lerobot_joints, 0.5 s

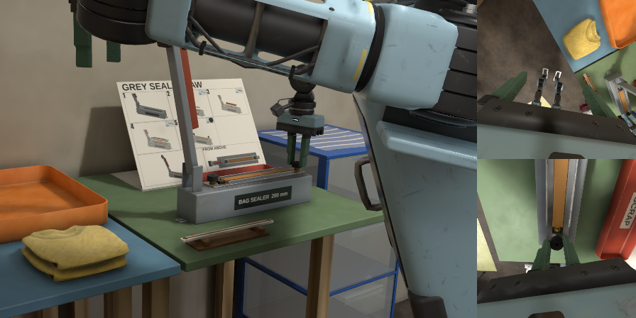R joints 49 118 -73 116 100 -45 -63, 211 -590 101, 2 2 -100, 88 -48 1, 24. L joints 119 9 -71 76 -85 112 -110, 496 21 379, 0 0 -100, 0 -100 0, 110. Torso joints 464. Base. Camera 177 868 441, 12 -97 -23, -99 -13 4
{"right_j1.pos": 49.4, "right_j2.pos": 118.0, "right_j3.pos": -72.9, "right_j4.pos": 116.0, "right_j5.pos": 100.3, "right_j6.pos": -44.6, "right_j7.pos": -63.5, "right_grip.pos": 22, "left_j1.pos": 119.0, "left_j2.pos": 9.0, "left_j3.pos": -71.1, "left_j4.pos": 76.1, "left_j5.pos": -84.9, "left_j6.pos": 112.1, "left_j7.pos": -110.3, "left_grip.pos": 100, "t1.pos": 464.4, "forward.pos": 0.0, "left.pos": 0.0, "turn_left.pos": 0.0}

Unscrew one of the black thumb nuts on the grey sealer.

{"right_j1.pos": 52.8, "right_j2.pos": 117.7, "right_j3.pos": -75.0, "right_j4.pos": 116.1, "right_j5.pos": 98.0, "right_j6.pos": -46.4, "right_j7.pos": -130.4, "right_grip.pos": 17, "left_j1.pos": 119.0, "left_j2.pos": 8.9, "left_j3.pos": -71.1, "left_j4.pos": 76.0, "left_j5.pos": -84.9, "left_j6.pos": 112.1, "left_j7.pos": -110.3, "left_grip.pos": 100, "t1.pos": 464.4, "forward.pos": 0.0, "left.pos": 0.0, "turn_left.pos": 0.0}
